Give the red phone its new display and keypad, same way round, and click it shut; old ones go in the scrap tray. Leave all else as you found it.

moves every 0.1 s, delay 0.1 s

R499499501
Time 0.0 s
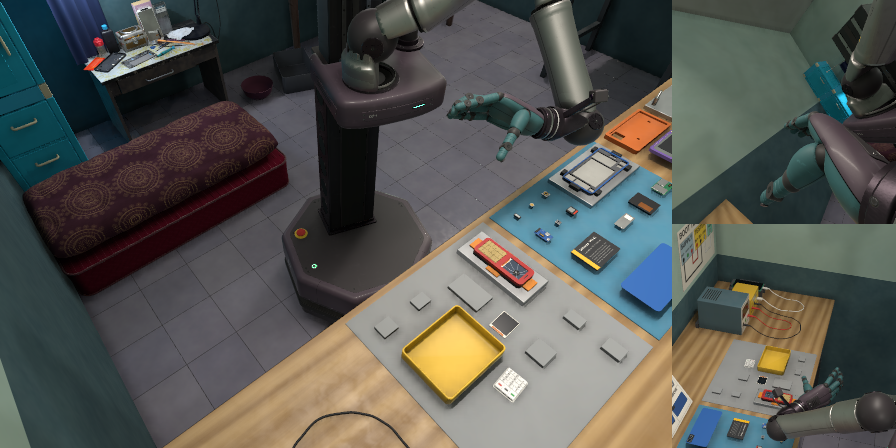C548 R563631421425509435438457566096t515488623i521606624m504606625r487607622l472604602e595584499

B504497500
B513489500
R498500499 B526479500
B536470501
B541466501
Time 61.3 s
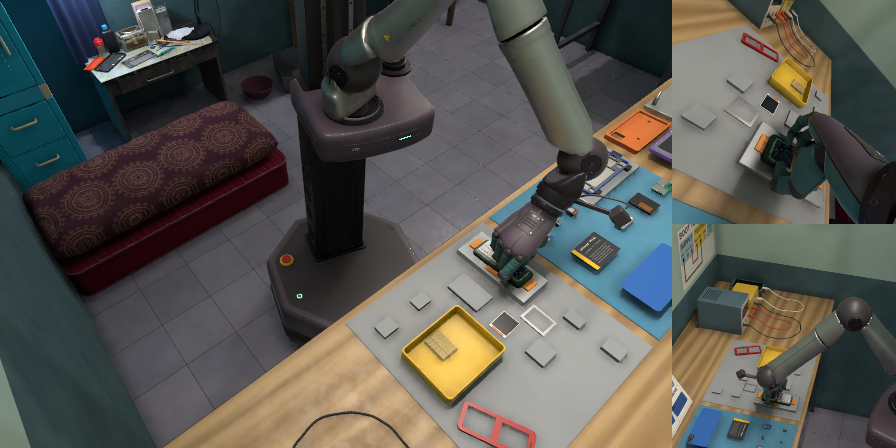C548 R581681378500600500422500438017t517524607i517568608m507544569r490540561l479540555e554565437

Rm500500497l500500498
Rm500500497r500501497l500500498
hold
Rt501515494m500501497l500501498
hold
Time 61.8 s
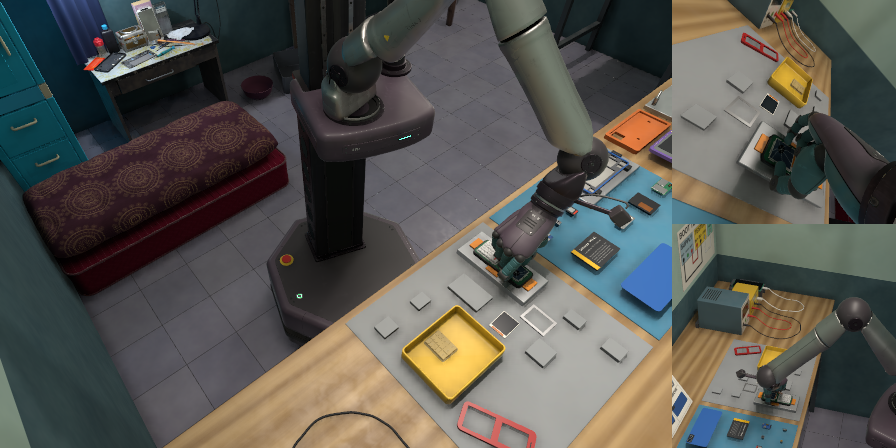C548 R581681379500600500421500438017t517524607i518568608m507544564r490541558l479540552e554565437

R499499500r499501499
R499496500
R499493500
R498487499r500501499l500501499
R495483496498500499500
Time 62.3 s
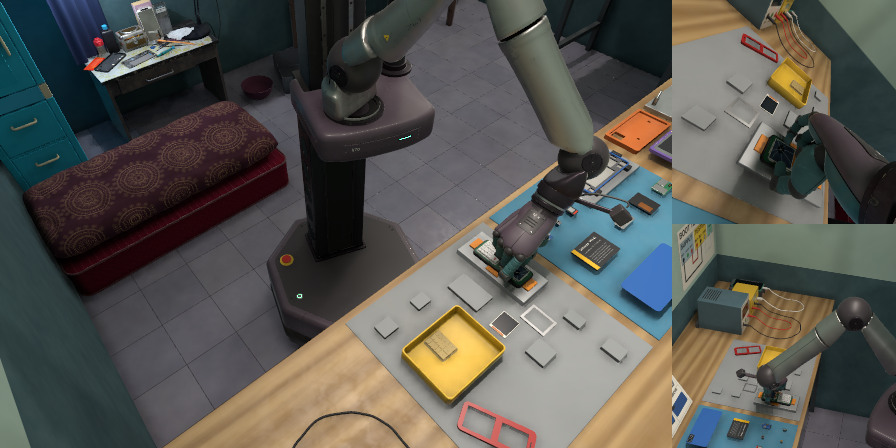C548 R581679378500600500422500438017t517524607i519568608m507545563r490542557l478541551e553564437

R490479490496500497500
R484479482492500495500
R478483474487500492500e487486511
R472489467483500490500e491489511
R469494463480500490500
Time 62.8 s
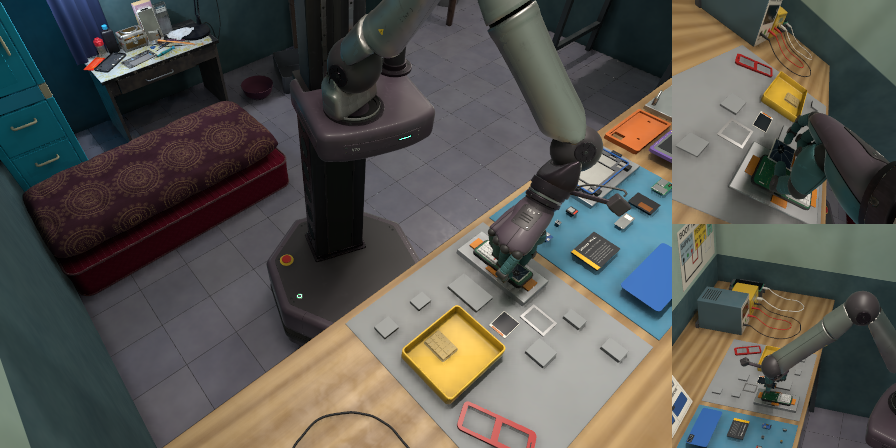C548 R575673370507599488421498438017t517524607i519568608m507545563r490542556l478542551e549559440

R466497458482500492500
R462499453487500496500
R461499449496500501500
R462499450506501506500
R465498452514500508500
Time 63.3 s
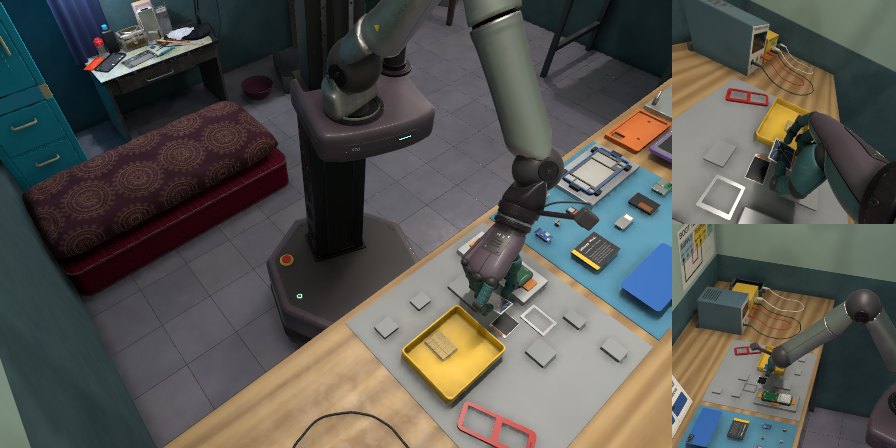C548 R562672351511596475421493439017t517524607i519568608m507545563r490542556l478542551e546560436

R468499455520500509500
R470501458520500508500
R473506463516500506500
R478510471511500503500e492522470
R486514482
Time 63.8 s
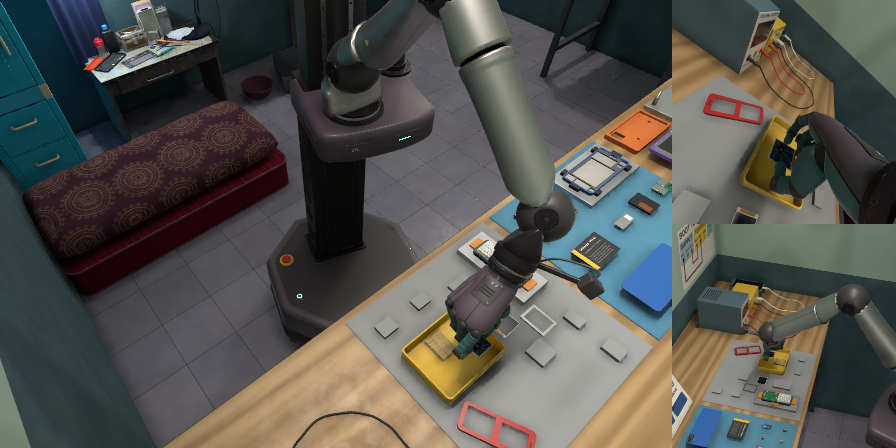C548 R551673337501600496421499438017t517524607i519568608m507545563r490542556l478542551e540566422

R492513491
hold
hold
hold
hold
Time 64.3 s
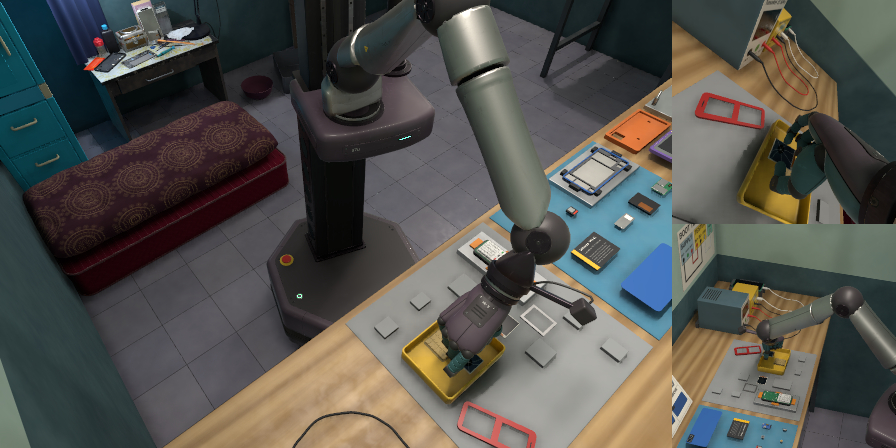C548 R549677333501600500421500438017t517524607i519568608m507545563r490542556l478542551e539571417

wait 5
R499506500
R499513500500500501500
R499519500
R499520501
R499517501
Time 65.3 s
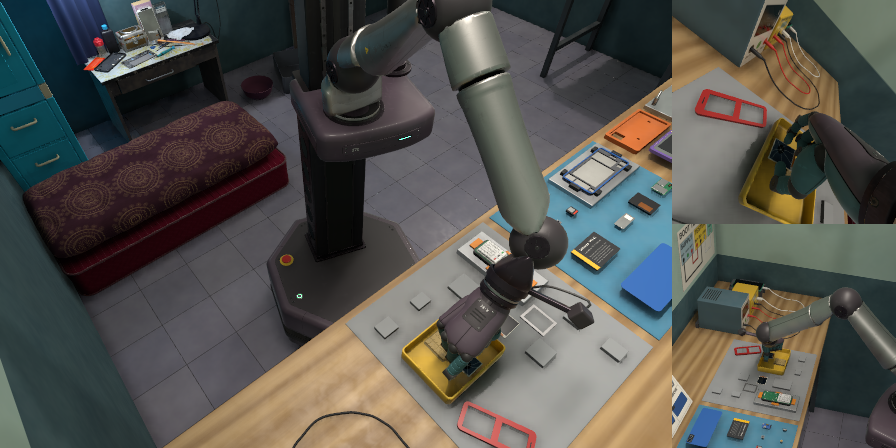C548 R549681333500600500422500438017t517524607i519568608m507545563r490542556l478542551e541574415

R499513501i501484492r500501500
R499508501t502516493
hold
hold
hold
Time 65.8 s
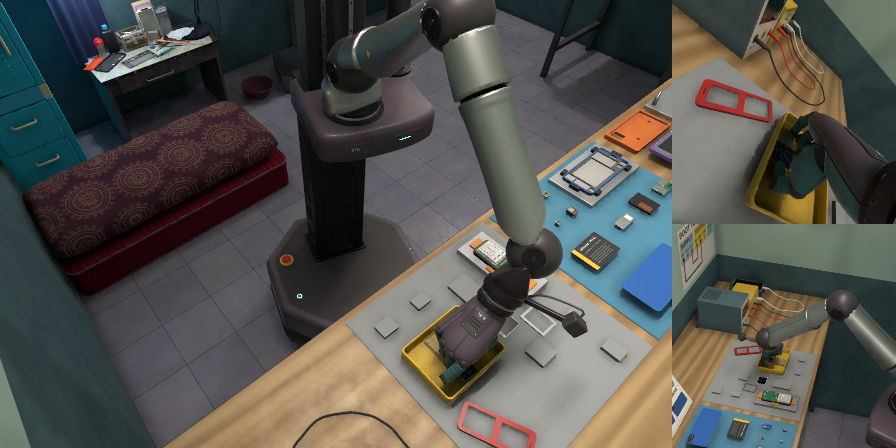C548 R549685333500600500421500438017t519524607i517568608m507545563r490543556l478542551e542575414

Rt500512495i502488495
Rt500504499i501496499
Rt500499500i500501500
Rt500496500i500503500
Rt499494501i499506500
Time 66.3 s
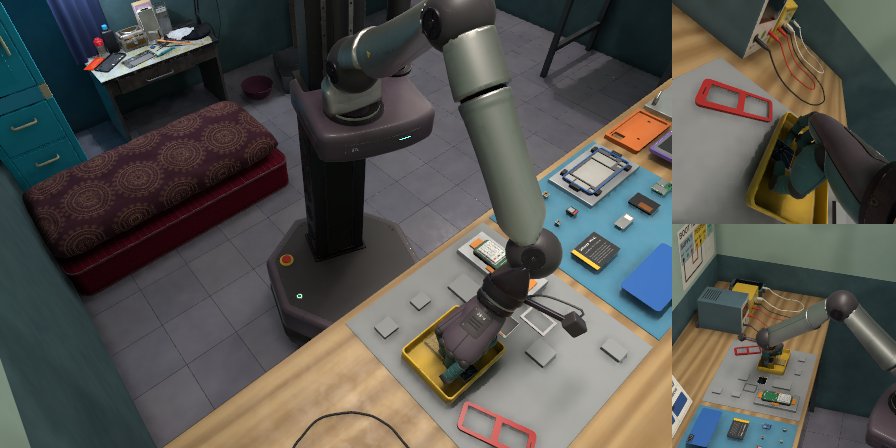C548 R549685333500600500421500438018t519523607i517568608m507545563r490543556l478542551e542575414

Rt499495500i499507500m500499505r500498503l500498504
Rt498498499m500498507r500498506l500499503
Ri500502499m500499509r500499505l501498506
Rr500500503l501499503
Rm500501504r500500502l500500502
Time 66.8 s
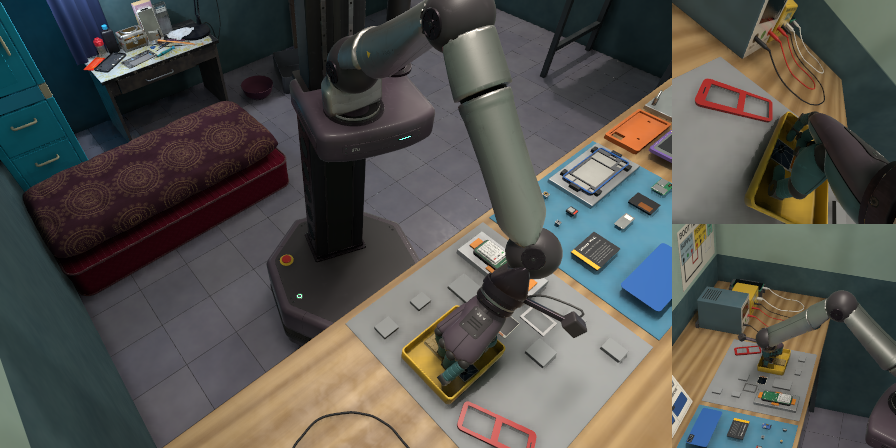C548 R549685334500600500421500438026t517518607i516575608m507543571r490541561l478540555e542575414

Rr500500502l500500502
Rr500500502
Rr500500502
Rr500500502l500500502
Rm500500501
R499498500t499499500i499502500r500499501
R499493500r500499501
R499485500i500501500
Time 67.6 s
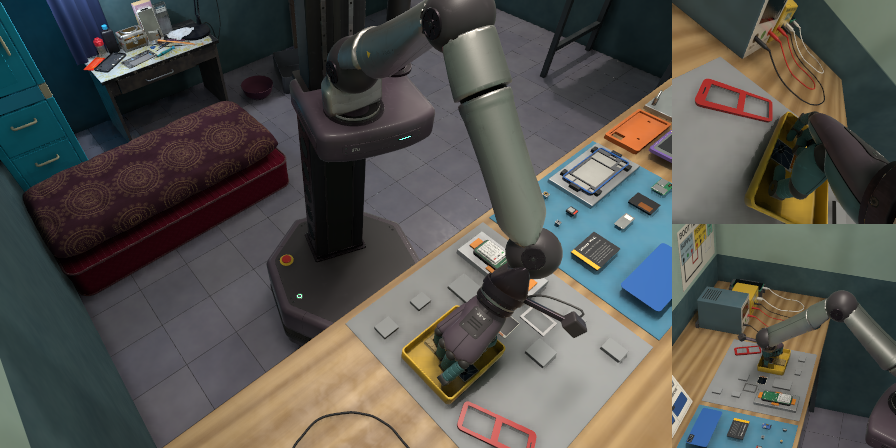C548 R549685333500600500421500438026t516518607i516575607m507544574r490541565l478539559e542575414

R500475502499497499500t500499500
R502468503496493499500
R505469507490486498500e498472528
R508474509483479497500e507471537
R510482512478475497500
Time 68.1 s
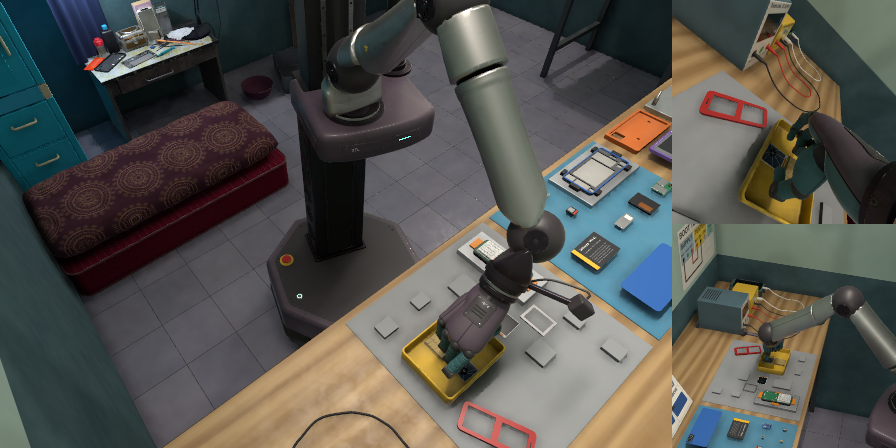C548 R550676334501600494427497431028t516517607i516577607m507544574r490540566l478539559e540567422

R511488514476474497500
R511493514480477498500e545497543
R509496514484481499500e543504535
R507498512488484500500
R505499511489485501500
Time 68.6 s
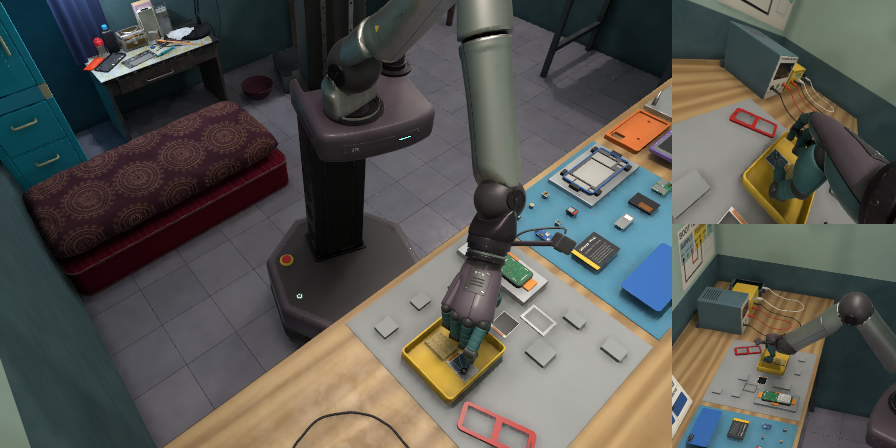C548 R554671337509594468451476416028t516517607i516576607m507544574r490540566l478539559e553564437

R507499510488481502500e483494492
R511498511486476505500e470492483
R515498513488470507500e468492482
R519498514492466510500
R519498514499465512500
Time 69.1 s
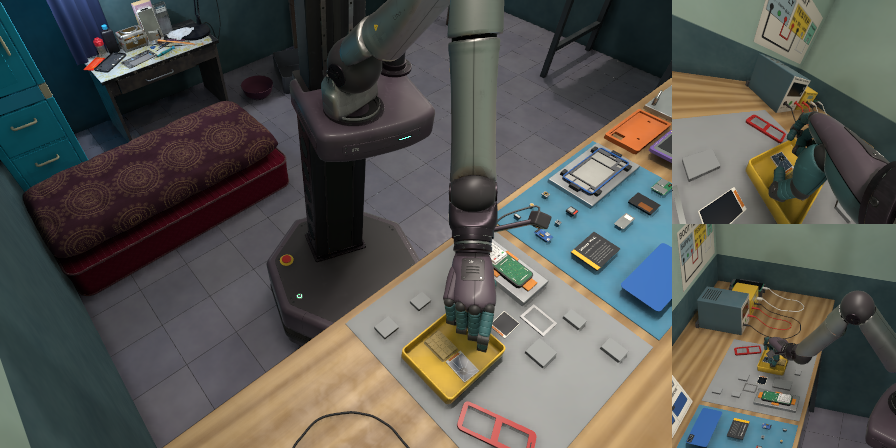C548 R557671340514589457475462411028t516517607i516576607m507544574r490540566l478539559e547562434

R517499513505466514500
R515499512510468516500
R514500511514469516500
R514501510518471516500
R513503510520472515500
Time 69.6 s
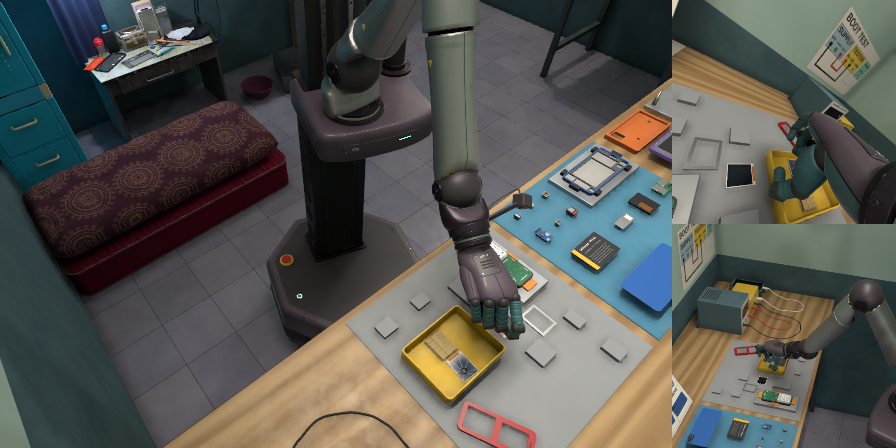C548 R564672346514594470523467408028t516517607i516576607m507544574r490540566l478539559e536558432

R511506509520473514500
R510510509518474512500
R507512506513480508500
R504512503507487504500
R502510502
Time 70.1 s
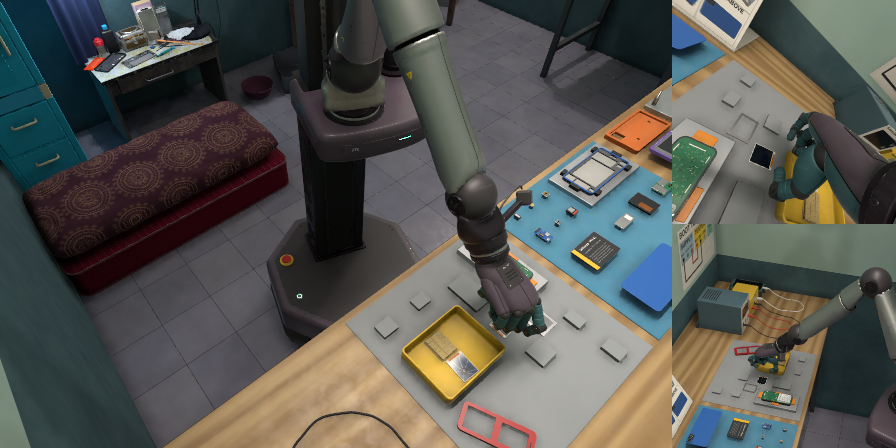C548 R569676351501600498559498419028t516517607i516576607m507544574r490540566l478539559e512561420

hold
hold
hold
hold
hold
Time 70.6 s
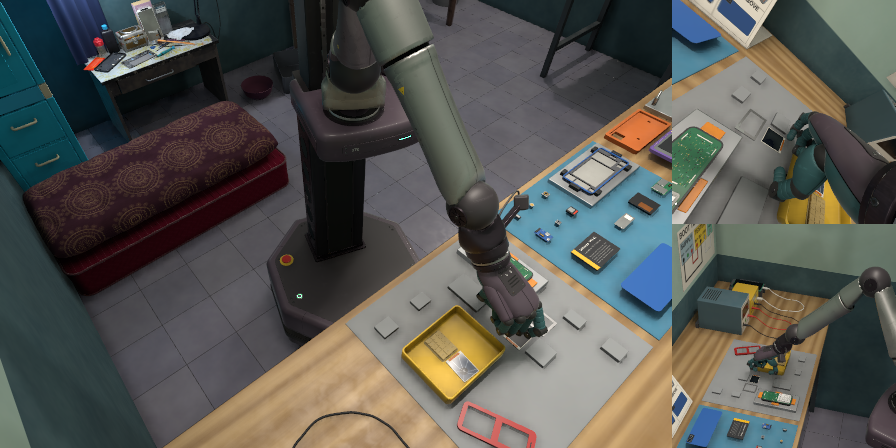C548 R570678351500600500562500422028t516517607i516576607m507544574r490540566l478539559e511562418

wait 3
R499500497499500502500t501509500i501491500
R499501493497499504500t501512500i501488501
R500503489495499507500i501488500
R500504487492498510500t501506500i501489500
R501504486490498513500t501503500i501495500
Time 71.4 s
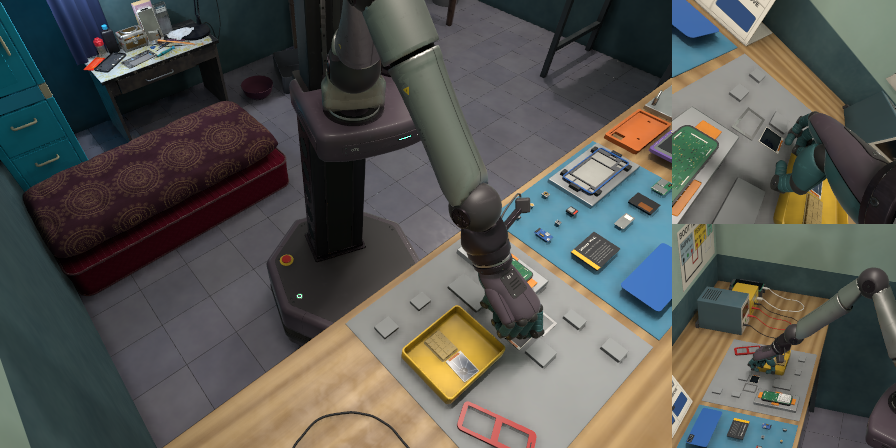C548 R569679349496600497563500422011t517528607i518564608m507544574r490540566l478539559e518562418

R501504486488497514500t501505500i501495500
R501506487488497514500t500505500i500499500
R501508488489498513500t500499498i501494498m500500499r500500499l501500499
R501510491491498510500t500499500i500499500m499500500r499500500l501500500
R500512494493499507500t500500499i500498499r499500500
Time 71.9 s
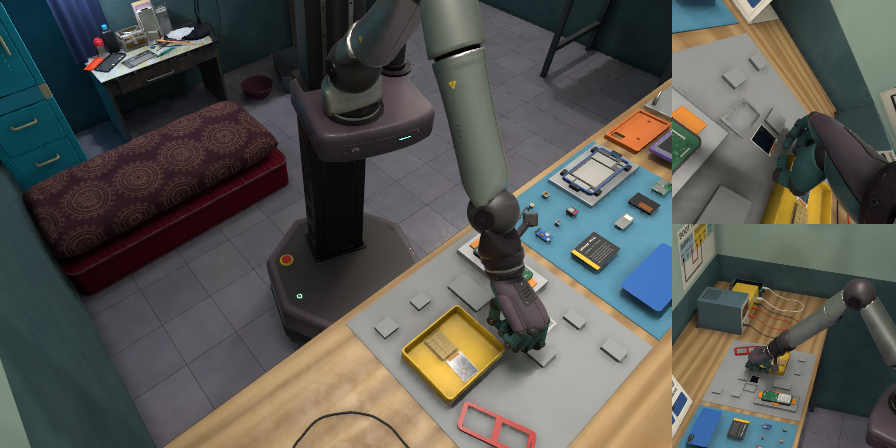C548 R569682343479596482565501424003t518532606i519557607m507544574r490540566l479539559e541565425

R499511498t501507497i501495497m500500498r500500498l500500499
R499509499t500501500i500500499m501500500r501500500l500499500
R499505500t500505498i500497498m500500498r500500499l500500499
R499503501t499500502i499504502m500500501r500500501l500500501
R500501502
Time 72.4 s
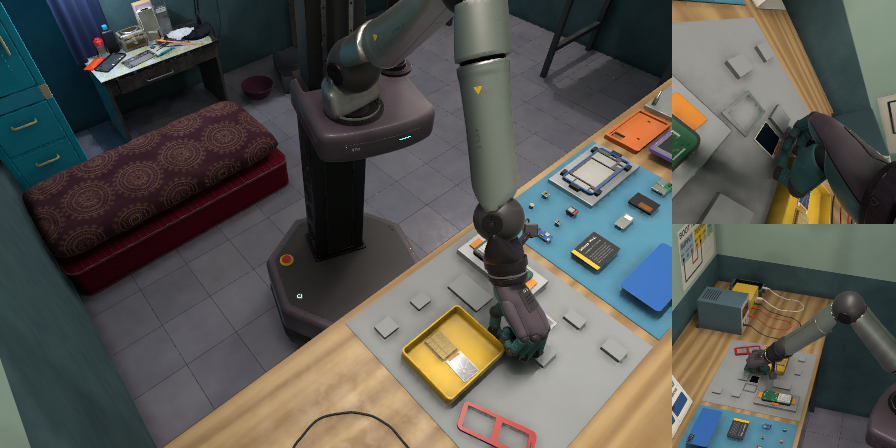C548 R569686342474594478566500425000t518536605i519555605m506544573r490540565l478539559e548568426

R501500503
R503499504
R504499505
R506499506
R507499507
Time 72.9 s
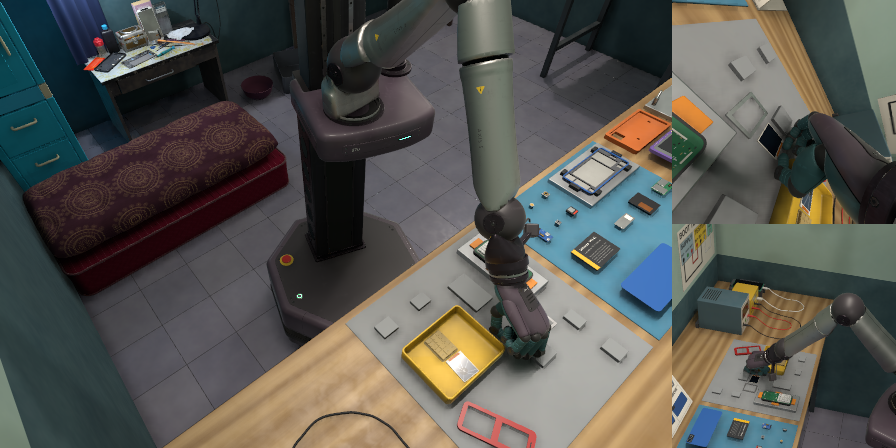C548 R570686343474594478566500425000t517536606i518558607m506544574r490540566l478539559e550568428

R509500509
R510500510
R510501510i500500501
R507502508
hold
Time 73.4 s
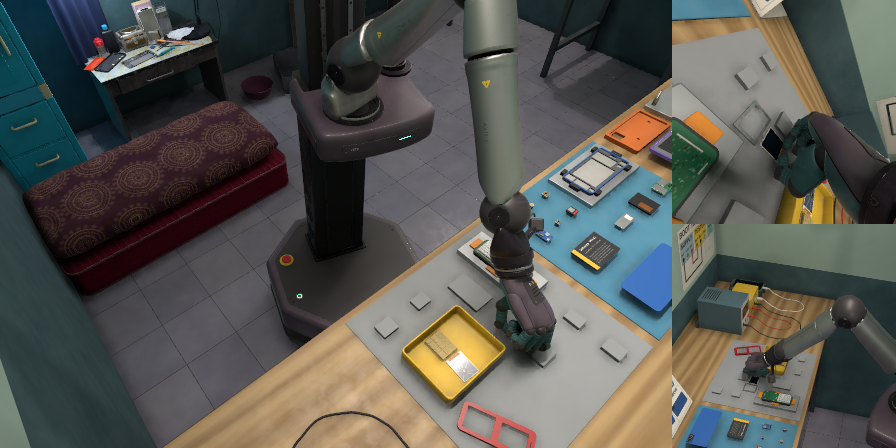C548 R573685345475594477565499424000t517536606i518558608m506544574r490540566l478539559e553568430

hold
R500502502
R499500502
R499495501
R499491501
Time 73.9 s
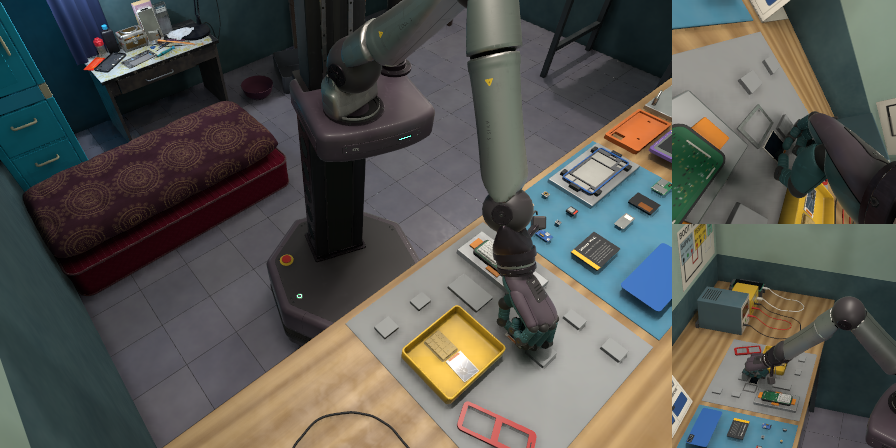C548 R574685346475594477566500425000t517536606i518558608m506544574r490540566l478539559e553567431

R499491501
hold
Ri500500499
hold
hold
R501498502502500498500t500488500i499512500
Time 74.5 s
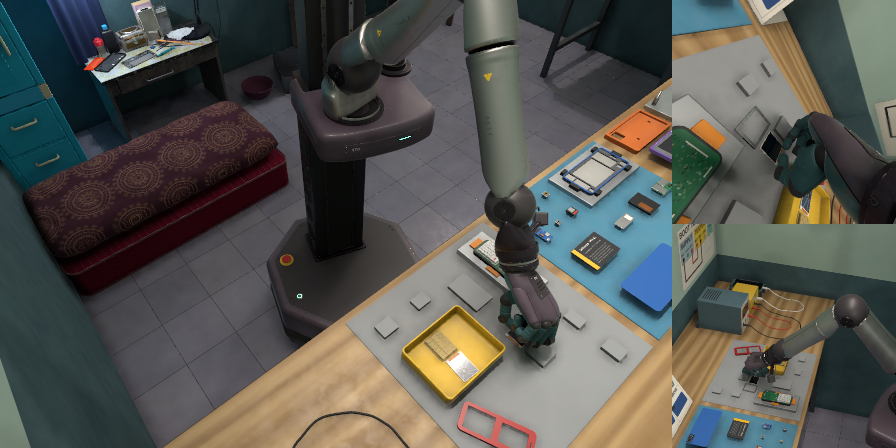C548 R574683346474594478566500425000t517536606i518558608m506544574r490540566l478539559e551566431

R503496503504500496500t499483501i498518500
R504494504506500493500t498485501i498516500
R504493504508500491500t498490501
R504493504509500489500t498496500
R505492503510500488500
